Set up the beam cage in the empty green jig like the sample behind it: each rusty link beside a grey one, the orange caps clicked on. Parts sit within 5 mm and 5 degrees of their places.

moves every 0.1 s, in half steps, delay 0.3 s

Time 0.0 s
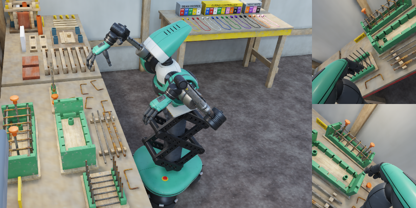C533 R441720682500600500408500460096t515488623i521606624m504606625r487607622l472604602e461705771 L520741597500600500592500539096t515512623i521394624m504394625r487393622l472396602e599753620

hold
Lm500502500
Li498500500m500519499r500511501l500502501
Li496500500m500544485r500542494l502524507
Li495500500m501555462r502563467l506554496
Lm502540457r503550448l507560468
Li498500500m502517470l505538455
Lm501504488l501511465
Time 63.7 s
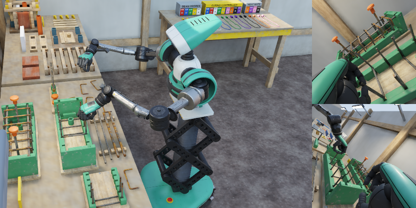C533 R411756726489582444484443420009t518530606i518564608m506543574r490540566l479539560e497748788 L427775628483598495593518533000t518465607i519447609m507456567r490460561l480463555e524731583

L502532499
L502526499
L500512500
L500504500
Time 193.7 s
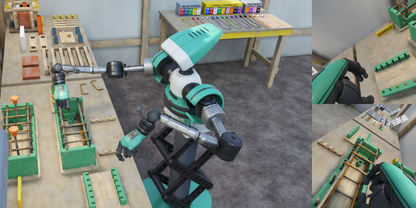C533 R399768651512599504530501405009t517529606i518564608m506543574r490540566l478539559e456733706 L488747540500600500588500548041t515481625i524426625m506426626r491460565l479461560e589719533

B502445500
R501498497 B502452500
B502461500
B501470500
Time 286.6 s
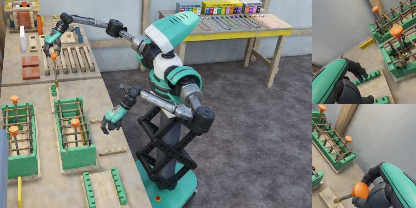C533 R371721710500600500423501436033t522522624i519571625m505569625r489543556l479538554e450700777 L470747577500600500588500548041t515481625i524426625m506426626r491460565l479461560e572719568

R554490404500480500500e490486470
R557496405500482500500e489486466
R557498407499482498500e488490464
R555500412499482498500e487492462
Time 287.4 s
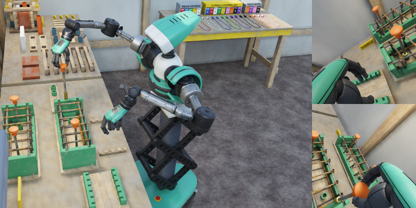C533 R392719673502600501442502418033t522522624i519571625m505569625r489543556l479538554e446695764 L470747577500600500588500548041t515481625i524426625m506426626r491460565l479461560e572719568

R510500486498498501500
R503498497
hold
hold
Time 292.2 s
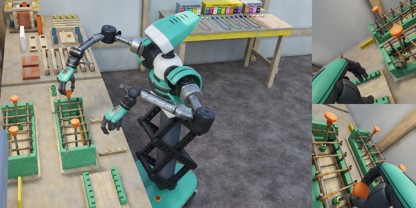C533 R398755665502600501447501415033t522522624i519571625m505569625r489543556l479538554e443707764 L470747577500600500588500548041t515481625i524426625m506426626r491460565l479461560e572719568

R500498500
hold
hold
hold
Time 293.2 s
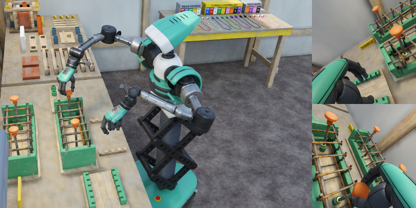C533 R399755665502600501447502415034t522521624i519571625m505570625r489543556l479538554e443707764 L470747577500600500588500548041t515481625i524426625m506426626r491460565l479461560e572719568

Rt500497500i500504500m500504500r500500501
Rt496491500i502510500m501510500r500499502l500500502
Rt495488500i503514500m502514500r500498506l500501504
Rt495487500i504517500m502516500r500499504
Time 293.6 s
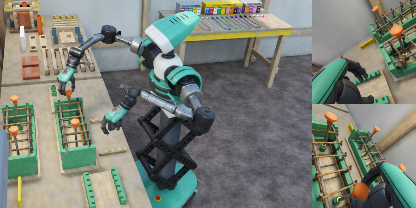C533 R399755665502600501447502415040t522518624i518574626m504572626r489543556l479538554e443707764 L470747577500600500588500548041t515481625i524426625m506426626r491460565l479461560e572719568

Rt496492500i503510500m501510500r501497504l501501503
Ri502503500m500504500r501498504
Ri501498500l500500502
Rt499500500r500500502l500500501
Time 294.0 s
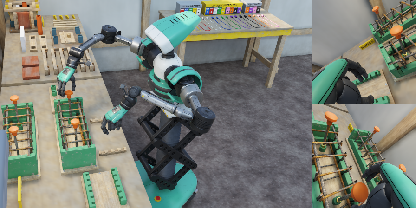C533 R399755665502600501447502415070t517505625i522591626m506589626r490541561l478539557e443707764 L470747577500600500588500548041t515481625i524426625m506426626r491460565l479461560e572719568

R501498502
R501480502t500501500r499501501
R501458502
R508446512500498500500r500501501
R518446528
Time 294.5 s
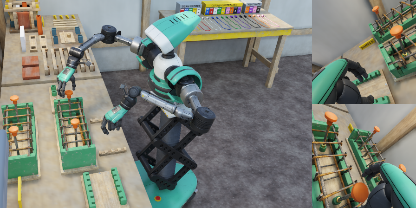C533 R399755665502600501447502415073t515503624i523591626m506591626r491539565l479539559e443707764 L470747577500600500588500548041t515481625i524426625m506426626r491460565l479461560e572719568

R535460554500496500500
R549478576500496500500
R557490588500494500500e551510588
R558492592500494500500
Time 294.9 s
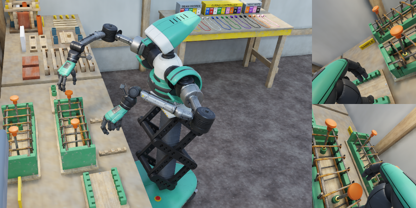C533 R400745668502600501448501415072t515503624i523591626m506591626r490540566l479539560e444705767 L470747577500600500588500548041t515481625i524426625m506426626r491460565l479461560e572719568

R560492592500494500500
R558490592500494500500
R553492583500494500500
R548494573502494499500
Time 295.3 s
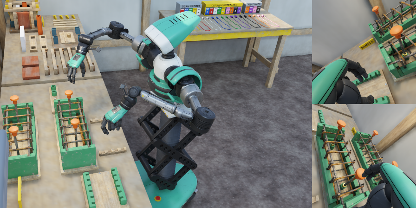C533 R411742686501600500451500413072t515503624i523591626m506591626r490540566l479539560e453707784 L470747577500600500588500548041t515481625i524426625m506426626r491460565l479461560e572719568

R535496556502496499500
R523496537
R513498519
hold
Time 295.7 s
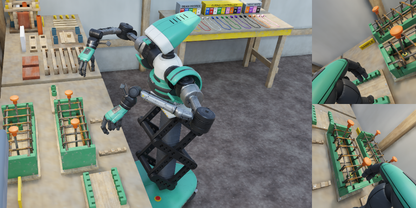C533 R423740705500600500455500411072t515503624i523591626m506591626r490540566l479539560e469715800 L470747577500600500588500548041t515481625i524426625m506426626r491460565l479461560e572719567

hold
hold
hold
R500500500500498500500
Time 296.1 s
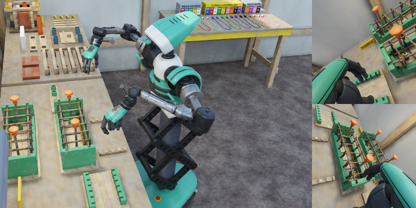C533 R425740708500600500455500411072t515503624i523591626m506591626r490540566l479539560e472716802 L470747577500600500588500548041t515481625i524426625m506426626r491460565l479461560e572719567

hold
hold
hold
hold
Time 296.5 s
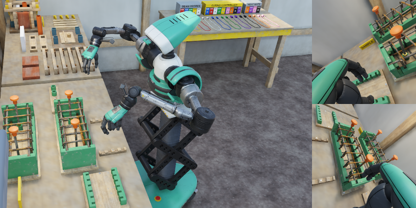C533 R425740708500600500456500410072t515503624i523591626m506591626r490540566l479539560e472716802 L470747577500600500588500548041t515481625i524426625m506426626r491460565l479461560e572719567

hold
hold
hold
hold
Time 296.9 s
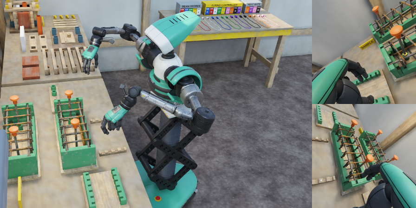C533 R425740708500600500456500410072t515503624i523591626m506591626r490540566l479539560e471716802 L470747577500600500588500548041t515481625i524426625m506426626r491460565l479461560e572719567

hold
hold
hold
hold
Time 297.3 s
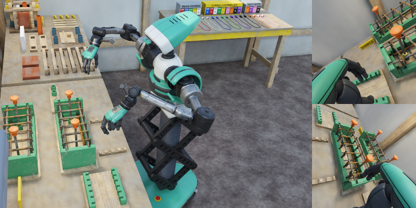C533 R425740708500600500456500410072t515503624i523591626m506591626r490540566l479539560e471716802 L470747577500600500588500548041t515481625i524426625m506426626r491460565l479461560e572719567

done
